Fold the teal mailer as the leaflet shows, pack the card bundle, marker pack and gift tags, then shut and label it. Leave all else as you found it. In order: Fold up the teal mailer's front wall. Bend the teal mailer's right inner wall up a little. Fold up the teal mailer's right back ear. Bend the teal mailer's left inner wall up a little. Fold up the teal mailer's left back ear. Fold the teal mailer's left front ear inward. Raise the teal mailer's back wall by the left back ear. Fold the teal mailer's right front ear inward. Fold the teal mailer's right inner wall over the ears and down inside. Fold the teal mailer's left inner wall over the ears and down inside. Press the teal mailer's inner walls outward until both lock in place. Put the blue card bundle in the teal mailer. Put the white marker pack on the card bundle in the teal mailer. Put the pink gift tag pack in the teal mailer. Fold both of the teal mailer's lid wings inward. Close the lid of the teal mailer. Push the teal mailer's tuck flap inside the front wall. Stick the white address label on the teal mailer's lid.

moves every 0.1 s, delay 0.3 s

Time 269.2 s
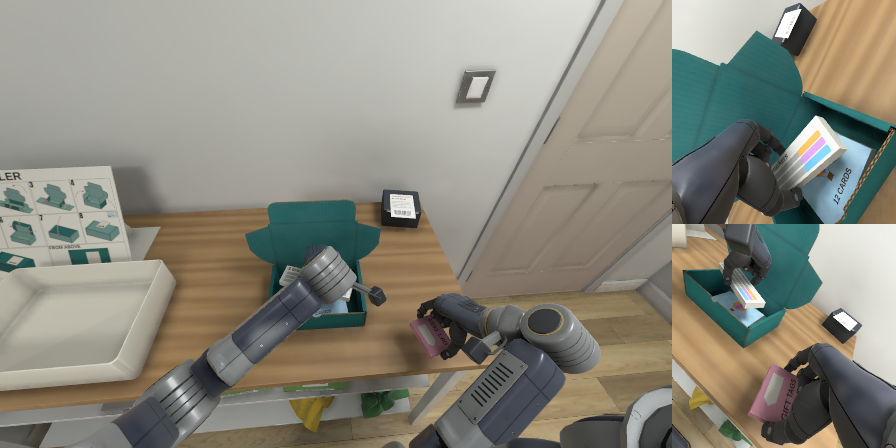C544 R552643314479598497464495593049t515503624i515589626m506545563r490543556l478542551e524633253 L490642346464593509475500403029t515484624i516426625m506455562r490457556l478459551e442626278

L499519499501501500500
L500516499
L500512499t502486498i501513497
L500507499t500495500i500505500
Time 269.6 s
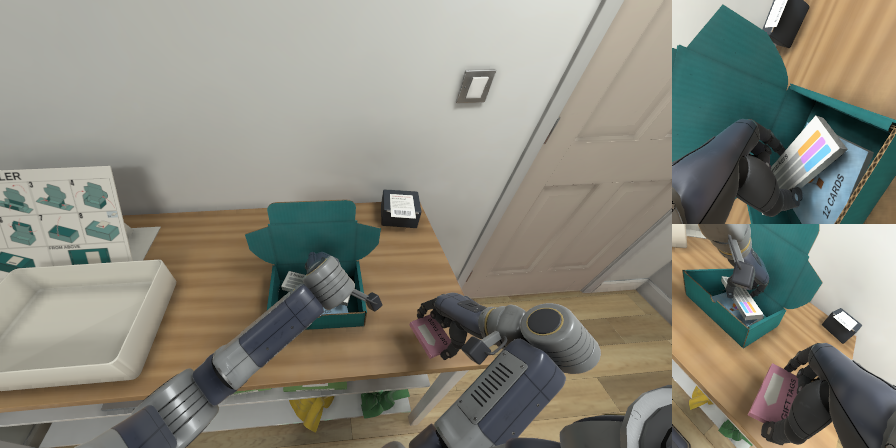C544 R552643314479598497464495593049t515503624i515589626m506545563r490543556l478542551e524633253 L490652348463593509475500403029t515484624i516426625m506455562r490457556l478459551e441628274

Lt500501500i500499500
Lt499502500i500498500
Lt500503500i501497500
Lt500504500i501496500
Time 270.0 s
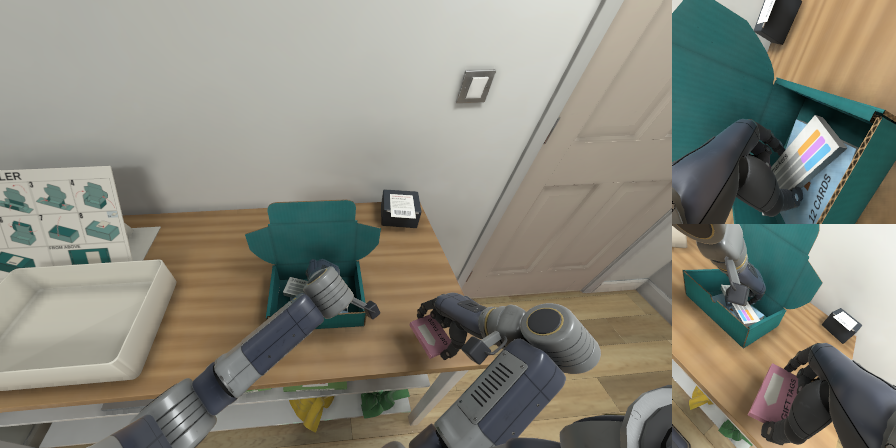C544 R552643314479598497464495593049t515503624i515589626m506545563r490543556l478542551e524633253 L490657348463592510474500403030t516485625i515425626m506455562r490457556l478459551e441629272

Lt500510500i500489500m500501505r500502504l500500503
Lt500507500m500501506r500501503l500501503
Lt500504500m500499507r500502507l501502506
Lm500500506r500501504
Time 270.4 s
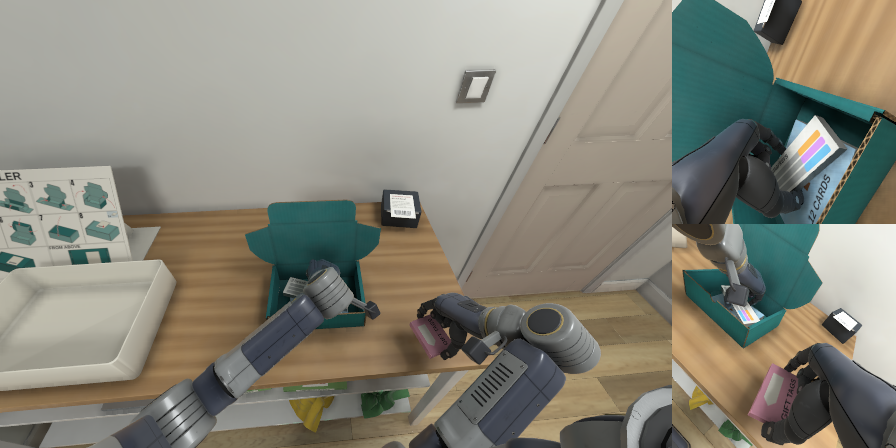C544 R552643314479598497464495593049t515503624i515589626m506545563r490543556l478542551e524633253 L490657348463592510474500403039t515491625i516419626m506456563r490458556l478459552e441629272

Lm500500505l500500503
Lm500501504r500500502l500500502
Lr500500502l500500502
Lr500500502
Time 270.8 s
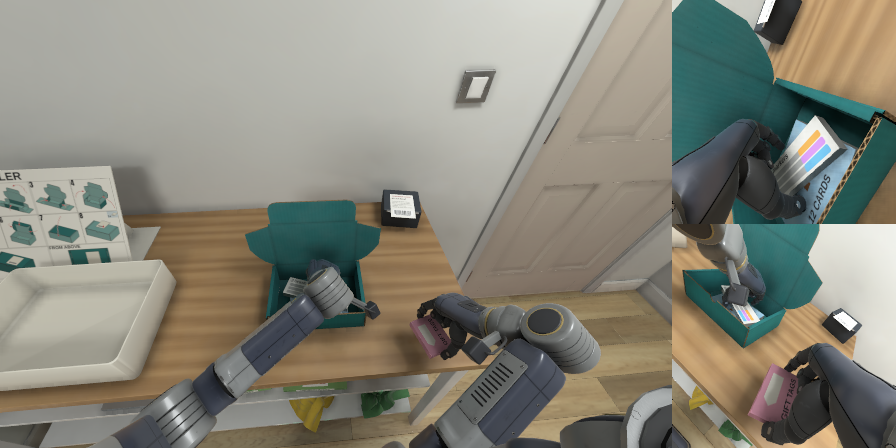C544 R552643314479598497464495593049t515503624i515589626m506545563r490543556l478542551e524633253 L490657348463592510474500403046t515495625i515412626m506456572r490460562l479461557e441629272

Lr500500502
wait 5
R499499499
hold
hold
hold
R479496508500497500500 L500477497e498494510
R458492518500494500500 L497456494499501499500
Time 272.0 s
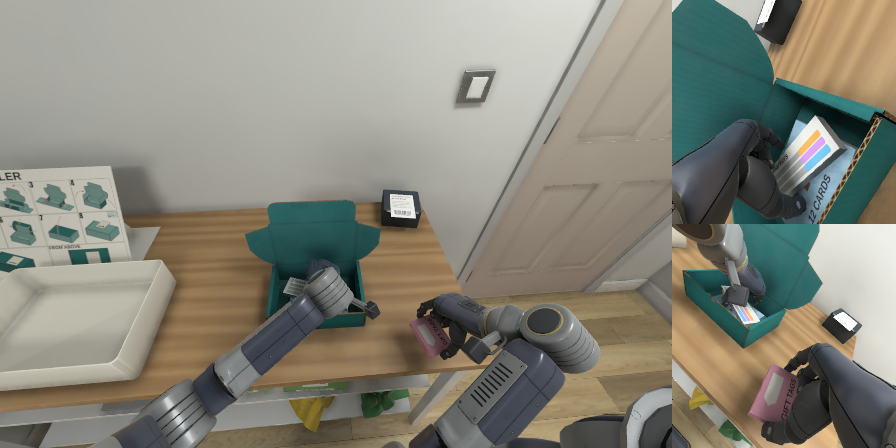C544 R552642314479598497464495593049t515503624i515589626m506545563r490543556l478542551e524633253 L490657348463592510474500403046t515495625i515412626m506457574r490460566l479461559e441629272

R449491522500494500500 L485454492497506497500
R450491522500494500500 L472463490496512495500
R450490521501494500500e483490505 L460474489495515493500
R451490521501494500500e480488508 L453485489495515493500t500497500i500503500
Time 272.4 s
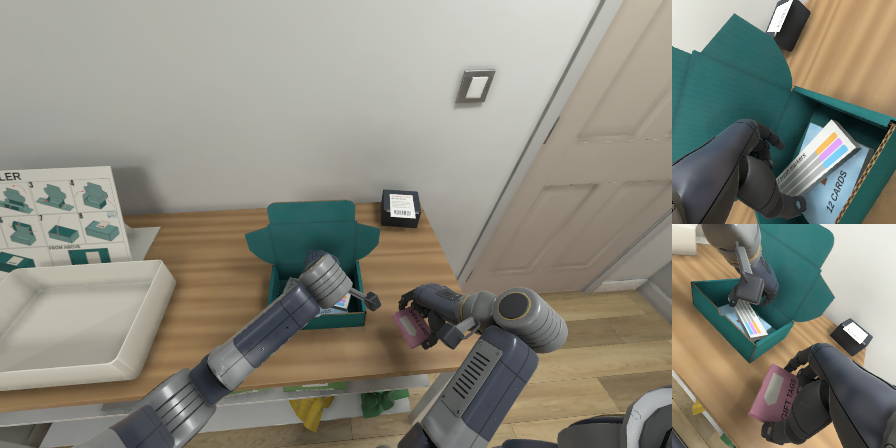C544 R537640321479598495458496590049t515503624i515589626m506545563r490543556l478542551e520632252 L488643346466593510470499404046t515495625i515412626m506457574r490460566l479461559e439627275

R451490522501493500500e481487510 L450491489495515493500t500489500i500511500
R452491522501494500500e482486511 L450493491495515493500
R452491522501494501500e481485511 L451492495495515494500t500490500i500511500
R453494521501494501500e483485512 L451492498494516494500t500491500i500507500
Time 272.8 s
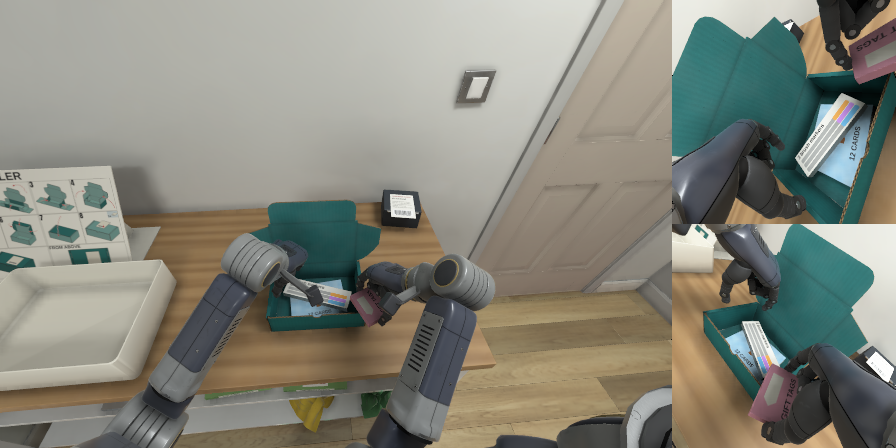C544 R515636331480598493448496586049t515503624i515589626m506545563r490543556l478542551e513627255 L469635341478597509449497414040t515492625i515416626m506457574r490460566l479461559e429630265

R460507518500494500500 L451491505494516494500t500491500i500505500
R470519514500494500500 L452490510495515493500t500502500
R484515507501496501500 L454489514495515493500t500497499i500508499m500500499
L458489515495514494500t500497500i500503500m500500501
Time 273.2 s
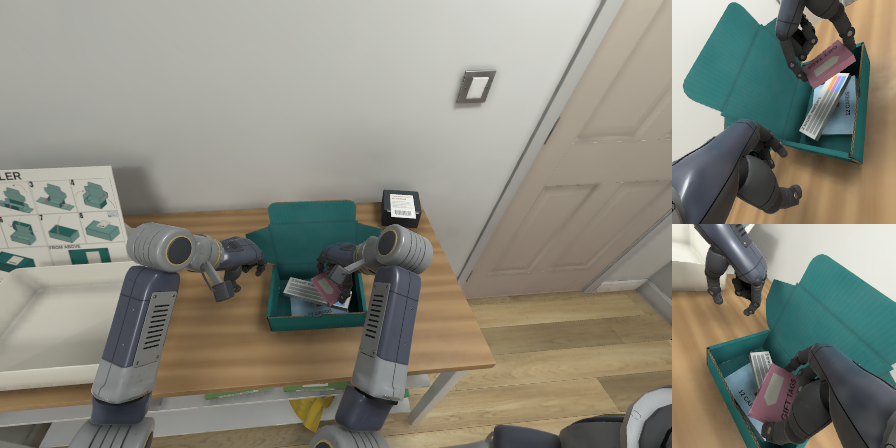C544 R493637341481598490439496579049t515503624i515589626m506545563r490543556l478542551e507621259 L444631341491600505428497431021t515478625i516427626m506457574r490460566l479461559e420627264

L475492508497509496500t500492499i500506499m500500499
L493497501t500498500i499499500m500500501
hold
hold
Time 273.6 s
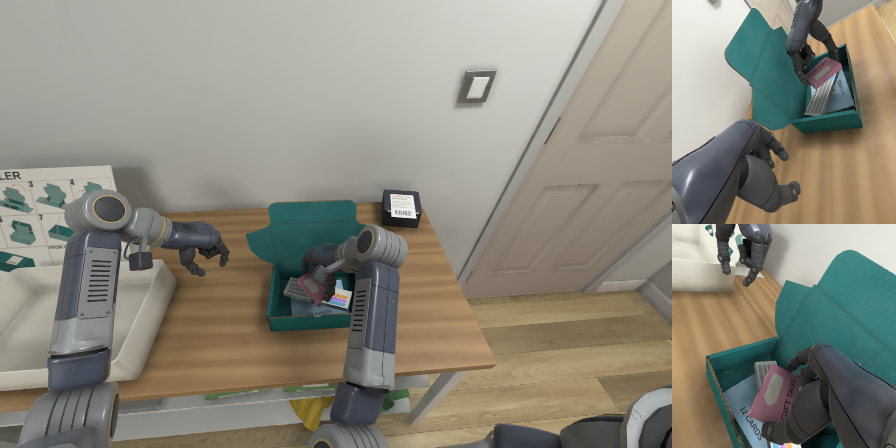C544 R491639342481598491438495578049t515503624i515589626m506545563r490543556l478542551e507621259 L430627346500600500418500443016t515476624i516432625m506457574r490460566l479461559e411618270

Li500499500
hold
R502500500 L502499500
L503499500
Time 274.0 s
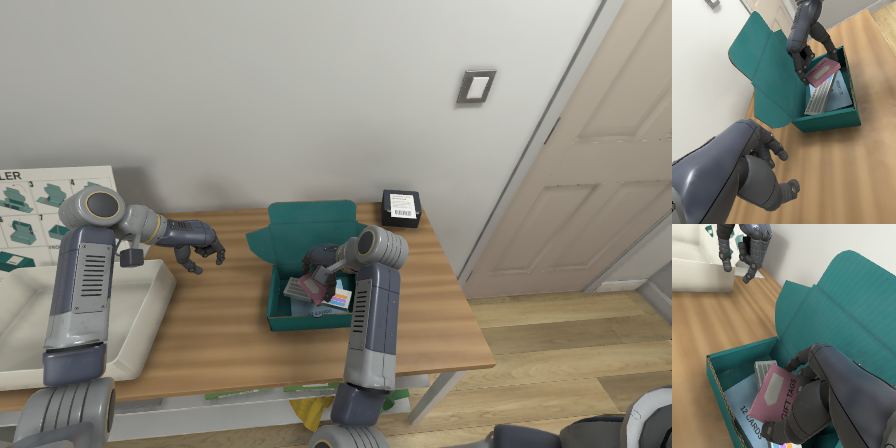C544 R491639342481598491438495578049t515503624i515589626m506545563r490543556l478542551e507622259 L430628346500600500417500444017t515476624i515431625m506457574r490460566l479461559e411618271

hold
hold
hold
R501509504
R500520509
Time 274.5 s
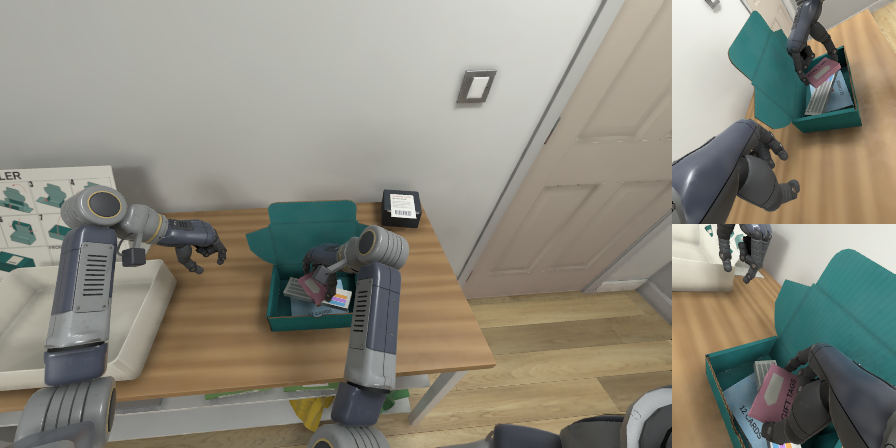C544 R491639342481598491438495578049t515503624i515589626m506545563r490543556l478542551e507622259 L430627346500600500417500444017t515476624i515431625m506457575r490460566l479461559e411618271

R501523507
R501521502
R501518499e504503496
R501513499t500514500i501486500
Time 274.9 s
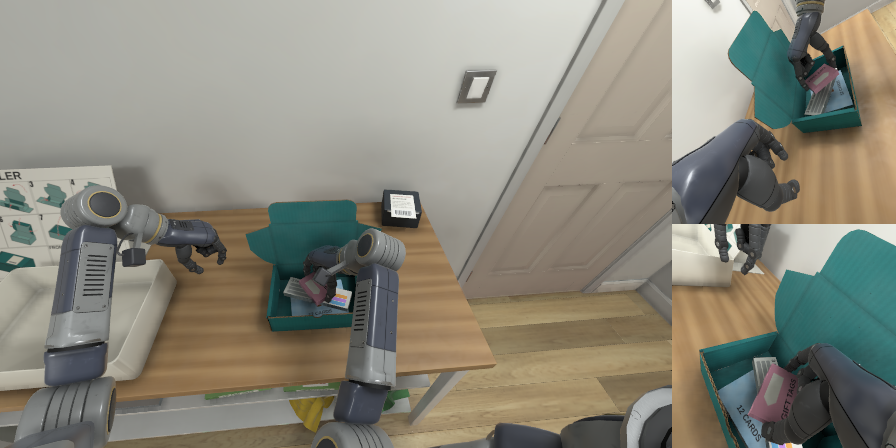C544 R491648345481598491438495578049t515503624i515589626m506545563r490543556l478542551e509623259 L430628346500600500417500444017t515476624i515431625m506457575r490460566l479461559e411618271

R500507499t500505500i501495500
R501502499t500499500i500501500 L501499499
Rt500498500i500502500
Rt500497500i499503500
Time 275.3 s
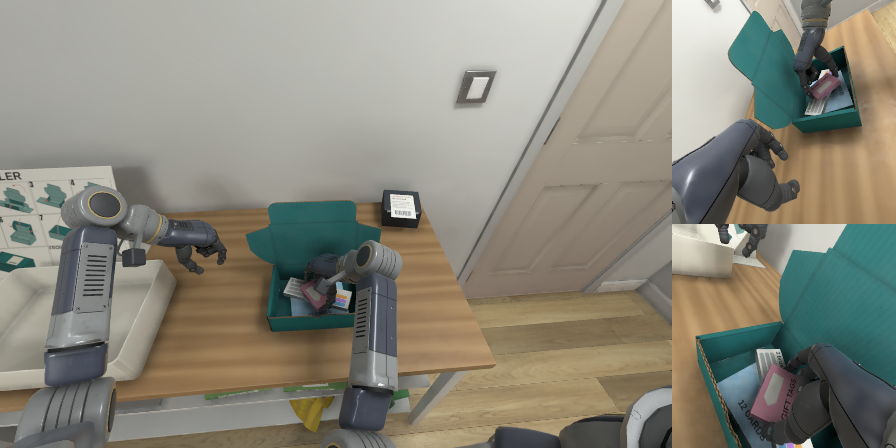C544 R491653345481598491438495578050t515503624i515590626m506545563r490543556l478542551e511625258 L430628346500600500417500444017t515476624i515431625m506457575r490460566l479461559e411618271

Rt500496500i500504500
Rt500492500i500508500m500499505r500499502l500498504
Rm500498507r500498506l500499503
Rm500498507r500499504l501498506
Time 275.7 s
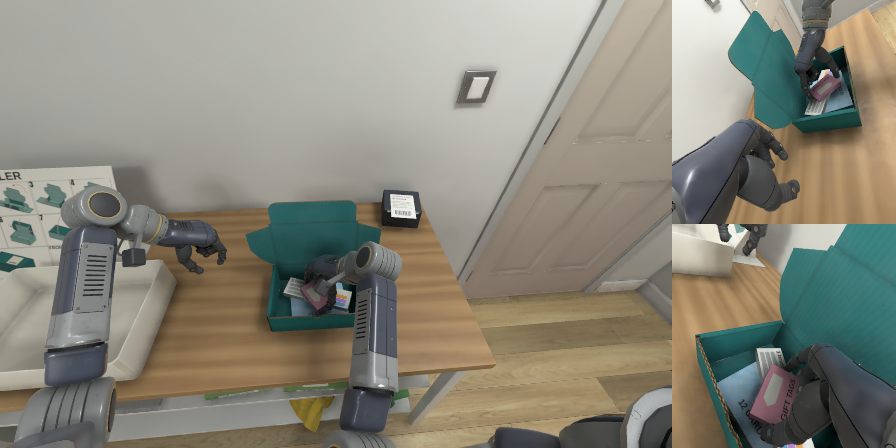C544 R491653345481598491438495578055t515499624i514594626m506545563r490543556l478542551e511625258 L430628346500600500417500444017t515476624i515431625m506457575r490460566l479461559e411618271

Ri500501500m500500506r500499503
Rm500500504r500500502l500500503
Rm500500503l500500502
Rm500500502r500500502l500500502
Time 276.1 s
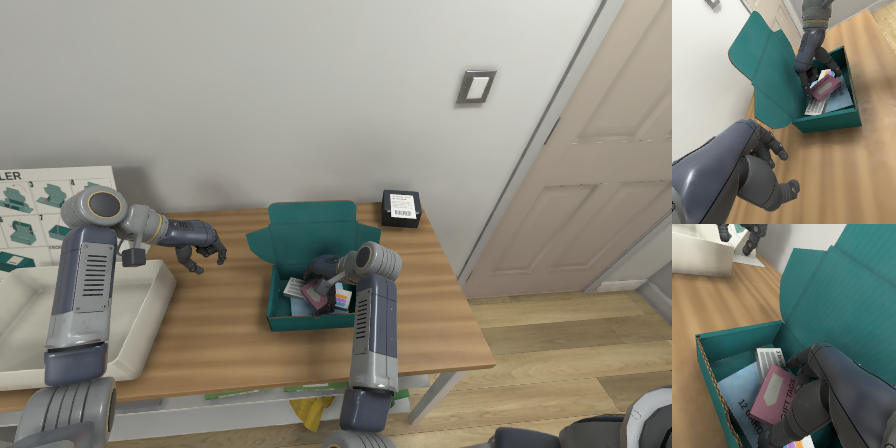C544 R491653345481598491438495578065t515492624i515601625m506543572r490541561l479539557e511625258 L430628346500600500417500444017t515476624i515431625m506457575r490460566l479461559e411618271

Rr500500502l501499502
Rr500500502
Rr500500502
hold
Rr500499501
hold
R502496499 L500500500501501500500
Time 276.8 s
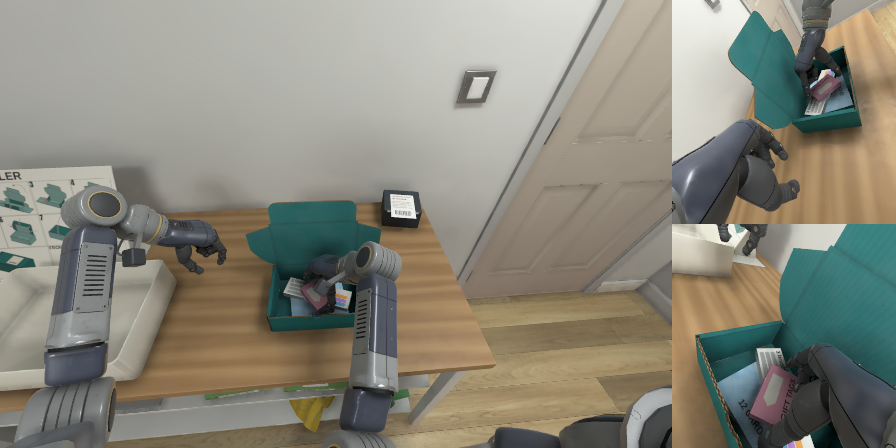C544 R491653345481598491438495578065t515492624i515601625m506543574r490540566l479539559e511625258 L430628346500600500417500444017t515476624i515431625m506457575r490460566l479461559e411618271

R503477497 L491504504504507500500
R506458494501499500500 L482508508507513500500
R510462494504493500500e492491513 L478510510508516500500
R514476496507487499500 L480510508508517500500
R517484497508484499500 L491509500508517500500
R519487497508483500500t500505500i500497500 L504508491508516500500
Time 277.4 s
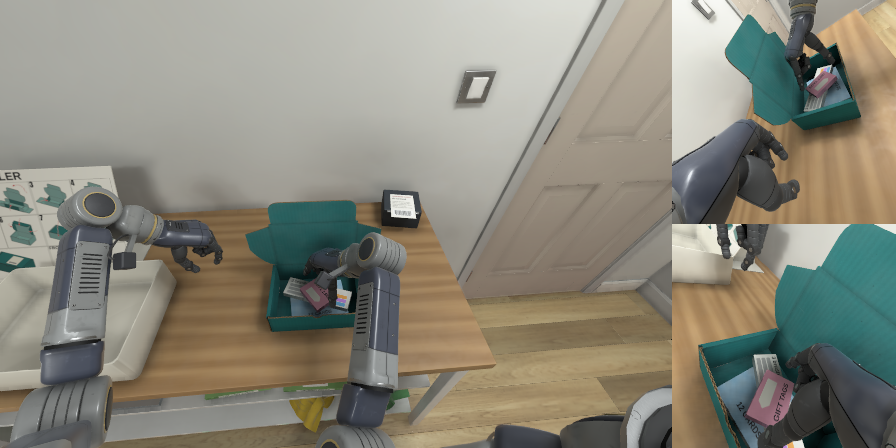C544 R492641343481598492436494577065t515492624i515601625m506543574r490540566l479539559e508622261 L425630349500600507411504455017t515476624i515431625m506457575r490460566l479461559e409616272

R520489497508483500500t500513500i500490500 L514504484508516500500
R521490497509484499500t500512500i500489500 L520499481508517500500
R521491497509484499500t500512500i500490500 L522498481508517500500
R522491498508484500500t500512500i500489500 L522497481508516499500e503507491
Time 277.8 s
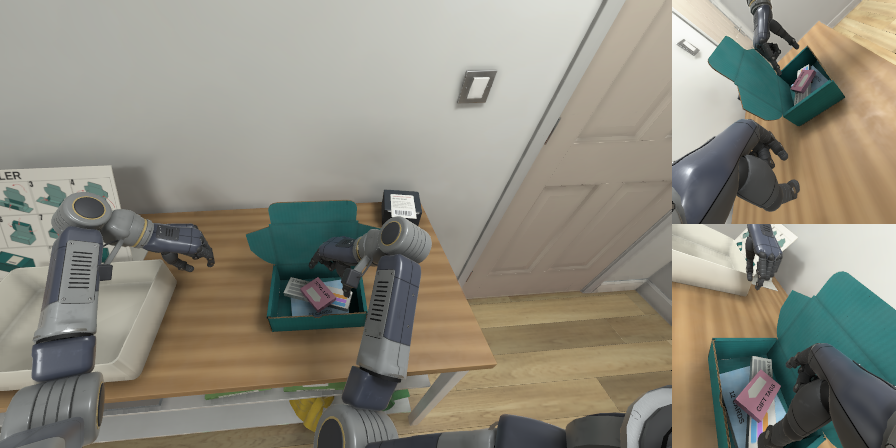C544 R500634343483599500420486558060t515495624i515598626m506543574r490540566l479539559e511622267 L422634348504598518402508480017t515476624i515431625m506457575r490460566l479461559e409617269

R522491498508484500500t500513500i500489500 L523496483507516499500
R521491498509485500500t500511500i500490500 L523494486507516500500e499502496
R519492499508486499500t500509500i500488500e534513514 L520491492507515500500e494496501
R517493499507487499500t500498500i500498500e554521510 L517488498506513499500e492491506
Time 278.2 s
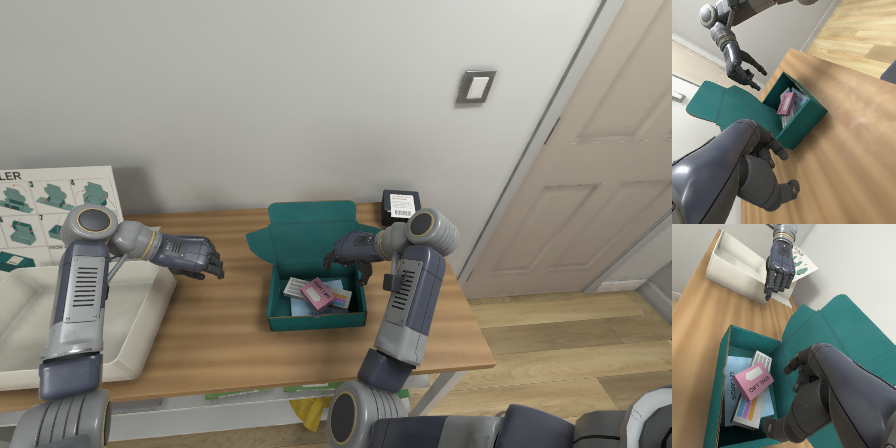C544 R509630343483598509408481534037t515511624i515583626m506543574r490540566l479539559e516622275 L432633341511595529401509507017t515476624i515431625m506457575r490460566l479461559e411621265

R518495497506487500500t500498500i500497500e556518507 L515486504506513499500e490486510
R519493497507486500500t500503500i500496500e555512508 L513483510507515500500e489481517
R521492497508485500500t500504500e554506508 L509481514507516500500e490477522
R522492497508484500500t500505500e551501508 L507481517507516499500e489472523
